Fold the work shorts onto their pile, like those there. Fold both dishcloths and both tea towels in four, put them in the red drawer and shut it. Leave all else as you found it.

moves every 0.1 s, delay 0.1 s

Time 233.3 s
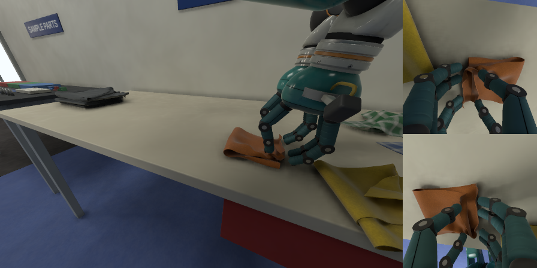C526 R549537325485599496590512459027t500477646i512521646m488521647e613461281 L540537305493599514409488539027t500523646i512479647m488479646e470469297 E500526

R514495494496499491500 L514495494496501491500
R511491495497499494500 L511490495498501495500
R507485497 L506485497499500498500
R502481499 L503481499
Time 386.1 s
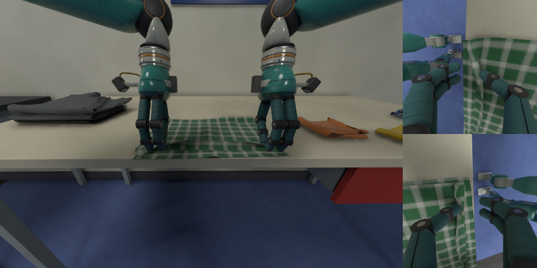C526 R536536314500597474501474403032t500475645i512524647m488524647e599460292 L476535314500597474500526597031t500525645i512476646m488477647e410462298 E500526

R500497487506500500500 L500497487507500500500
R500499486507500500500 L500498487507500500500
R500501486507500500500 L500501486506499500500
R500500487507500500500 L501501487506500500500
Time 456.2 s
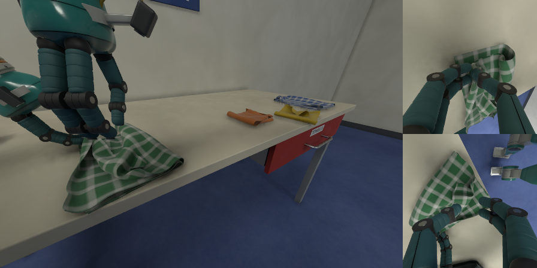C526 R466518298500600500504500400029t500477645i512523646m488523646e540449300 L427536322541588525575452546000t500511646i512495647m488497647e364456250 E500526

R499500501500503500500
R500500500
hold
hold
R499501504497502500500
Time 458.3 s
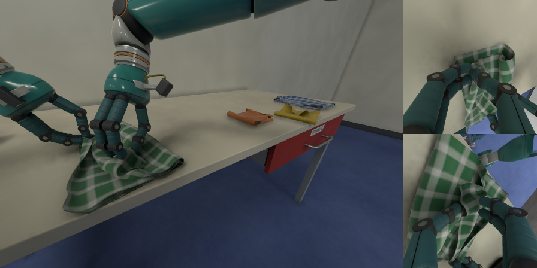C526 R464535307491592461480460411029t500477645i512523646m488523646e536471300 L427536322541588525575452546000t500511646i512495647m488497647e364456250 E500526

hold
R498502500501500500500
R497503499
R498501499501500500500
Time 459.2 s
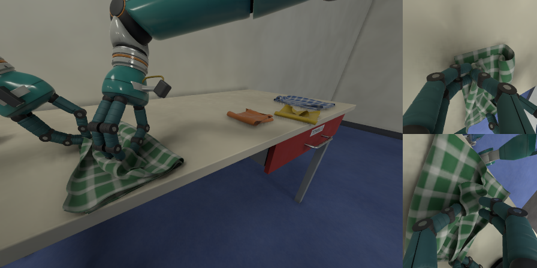C526 R463536307491592462479461410029t500477645i512523646m488522646e536471300 L427536322541588525575452546000t500511646i512495647m488497647e364456250 E500526

R499502496t500505500i500495500m500495500
R499501496t500505500i500495500m500495500
R500501497501500499500t500505500i500495500m500495500
R500501498502500499500t500505500i500495500m500495500
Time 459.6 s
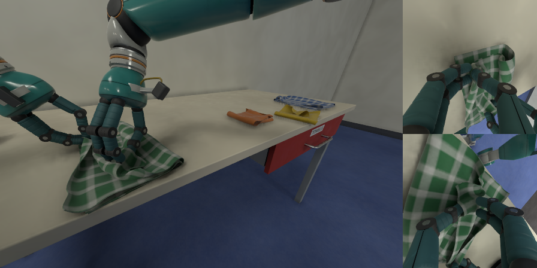C526 R462537305491592462479461410017t500483645i512517647m488517646e536471300 L427536322541588525575452546000t500511646i512494647m488497647e364456250 E500526

R499500497503500500500t500505500i500495500m500495500
R499499496504500499500t500505500i500495500m500495500
R499499497506500499500t500505500i500495500m500495500
R499499497507500499500t500505500i500495500m500495500
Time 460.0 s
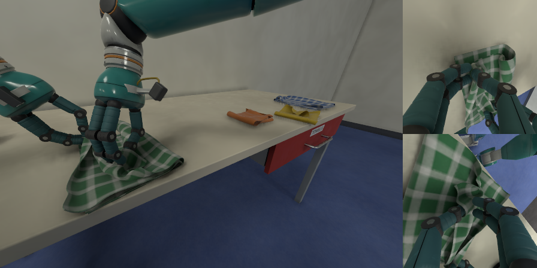C526 R462537304492594466478466409005t500489646i512511647m488511647e536470300 L427536322541588525575452546000t500511646i512495647m488497647e364456250 E500526

R500500498505500499500t500505500i500495500m500495500
R500500499t500505500i500495500m500495500
Rt500505500i500495500m500494500
Rt500504499i500494499m500493499
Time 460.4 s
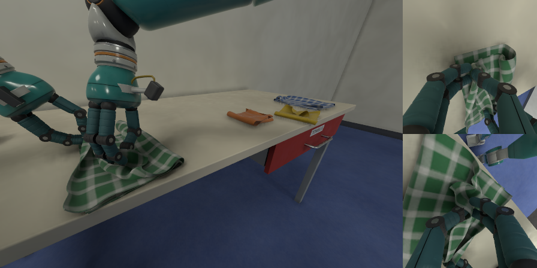C526 R462537303493596473478473406000t500493647i512507647m488507648e537468301 L427536322541588525575452546000t500511646i512494647m488497647e364456250 E500526

Rt500506498i500495498m500495498
Rt500510495i500492496m500492496
Rt500514493i500490495m500489494
Rt500514493i500489495
Rm500489495
R500498499502501499500i500490496
R500495497505502498500
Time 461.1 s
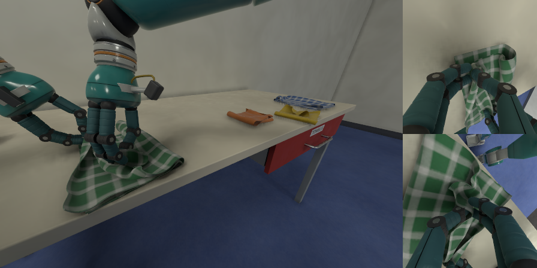C526 R462536303494596474477474406000t500494646i512505647m488506648e537467301 L427536322541588525575452546000t500511646i512495647m488497647e364456250 E500526

R500492496509503497500
R499490496511505497500
R499489495512505497500e495475498
R500489495512505496500
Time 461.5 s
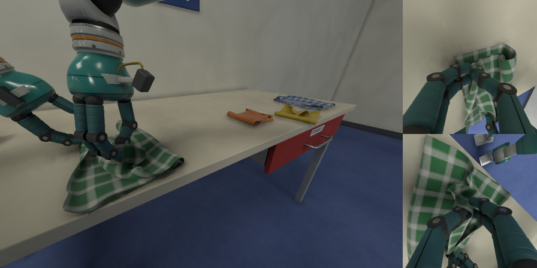C526 R462532302497599490471490405000t500494646i512505647m488506648e536458300 L427536322541588525575452546000t500511646i512494647m488497647e364456250 E500526

R500492496509504497500
R500495497505502498500
hold
R500499500501500500500
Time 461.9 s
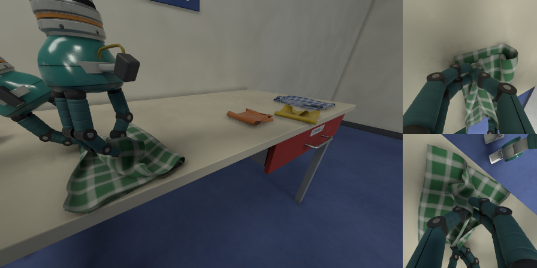C526 R462530301500600500467500406000t500494646i512505647m488506648e534453299 L427536322541588525575452546000t500511646i512494647m488497647e364456250 E500526

hold
hold
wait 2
R498498499501503499500 L500498500
R497496496503506498500 L501495501500499500500
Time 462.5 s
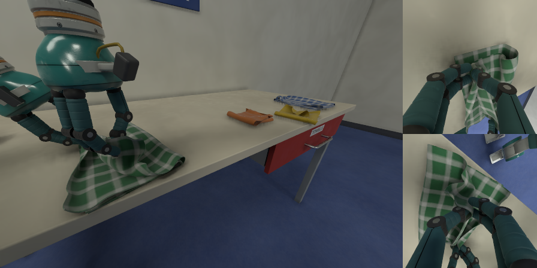C526 R462529301500600501466501406000t500494646i512505647m488506648e533453299 L427536322541588525575452546000t500511646i512494647m488497647e364456250 E500526

R495495494505509497500 L501493502500497500500
R494496492506511497500 L501493502500497500500
R493497492507512497500 L501494501500497500500
R493499492507513496500 L501496501500497500500
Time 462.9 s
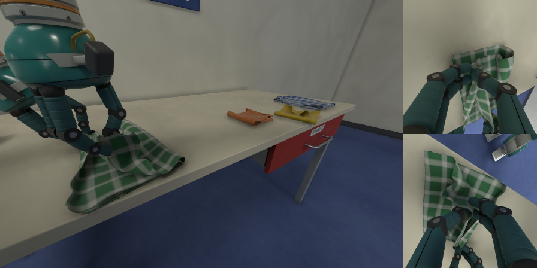C526 R460528299504600507455508411000t500494646i512505648m488506648e529449297 L427534323540588527573452548000t500511646i512494647m488497647e364455250 E500526

R494502493507513495500 L500498501500496500500
R494505493507512495500 L499499501500496500500
R493507492507512495500 L499500500500496500500
R494510493507511494500 L499501500500496500500
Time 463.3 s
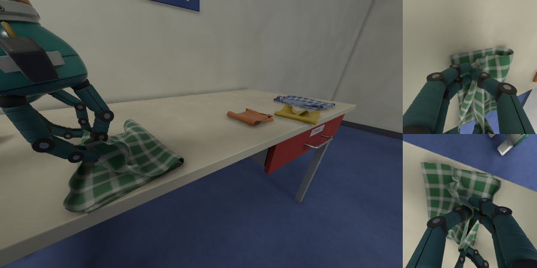C526 R457528296513598516440521423000t500495646i512505648m488506648e520447293 L427532323538588529570452552000t500511646i512494647m488497647e364455249 E500526

R494512493507510493500 L499503500500496500500
R495513494507508492500 L499506500500496500500e501498501
R496511495506505494500 L499507500500497500500
R498508497505503496500 L499505500500498500500
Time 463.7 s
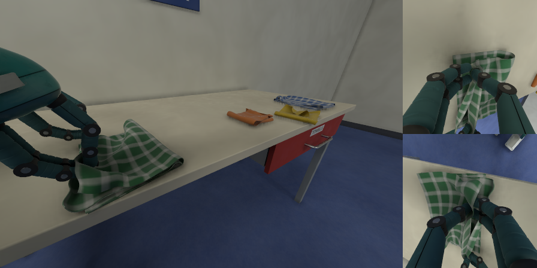C526 R455533293528593525432537437000t500495646i512506648m488506648e506451284 L427534323536588531567452557000t500511646i512494647m488497647e364454250 E500526

R499504499 L499504499
L500501499500499500500
R500500500500500500500 L500500500
hold
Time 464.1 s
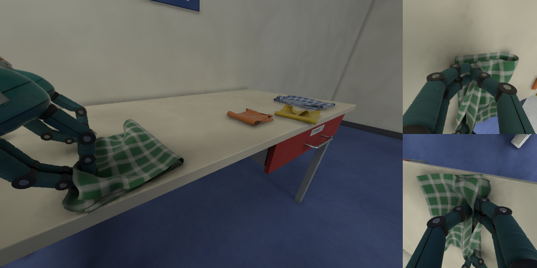C526 R454535292530591527432541440000t500495646i512506648m488506648e505452283 L427535323536588532566452558000t500511646i512494647m488497647e364454249 E500526

hold
hold
R500501500498500502500t500512495i500491496m500490496 L501500501497500504500t500488495i500507497m500508496
R501501500496500504500t500502497i500499497m500499497 L501499501494500508500t500496497i500499499m500499498
R501501501495500505500t500488499i500511499m500511499 L501499502492500509500t500507499i500488500m500486499
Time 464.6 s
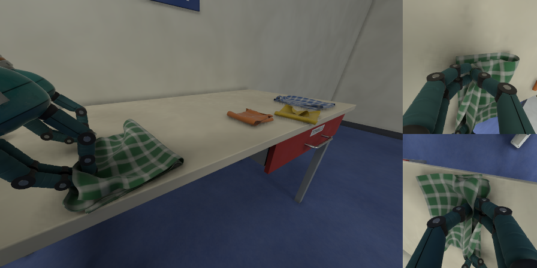C526 R454535292529592526431539439000t500495646i512506648m488506648e505452284 L427536323534589530567455559000t500511646i512494647m488497647e365455251 E500526

R501501501495500505500t500481499i500517499m500517499 L501499501492500509500t500514500i500483500m500480500
R500501501494500507500t500482500i500517500m500517500 L501499501492500509500t500515500i500484500m500482500
R501501501493500508500t500490500i500510500m500510500 L500500501492500509500t500509500i500491500
R501501501493500508500 L501501501492500509500t500503500m500496500
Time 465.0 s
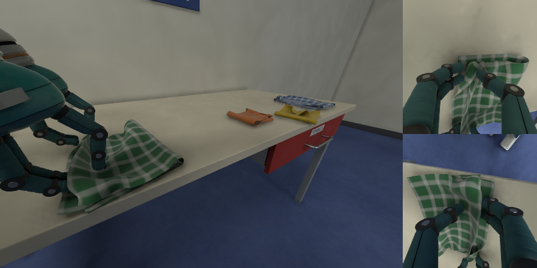C526 R454536292521596519428528436024t500479645i512520646m488520646e511452288 L427535323521596519572472563025t500522646i512480647m488480647e368456258 E500526

R501501501492500509500 L501501501493499509500
R501500501492500509500 L501501501493500509500
R501501501493501508500 L501501501493500508500
R500501501496500505500 L501501500495500505500
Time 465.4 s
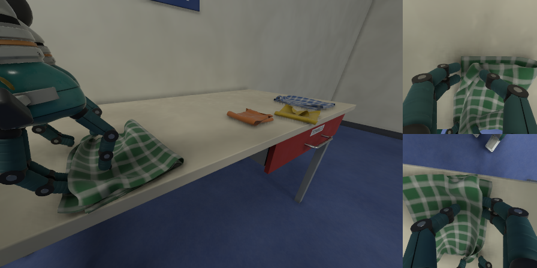C526 R454536292507600506425509434032t500475645i512524646m488524646e522454295 L427536323506600506575491566031t500525646i512476647m488476647e374458268 E500526

R500500500
hold
hold
hold
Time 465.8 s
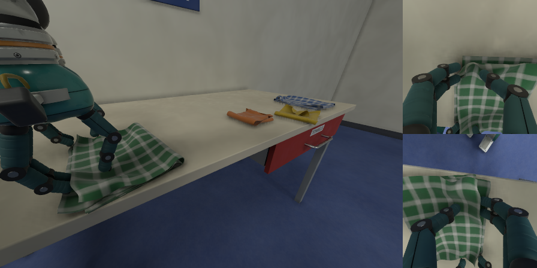C526 R454536292504600504425505434032t500475645i512524646m488524646e523455295 L427536323503600503575495566031t500525646i512476647m488476647e374459269 E500526

hold
R496500497499500501500 L497500497499500501500
R493499494498500502500 L493499494498500502500
R492497493497500502500 L492497493498500502500
R493494493498500502500 L492494493498500502500
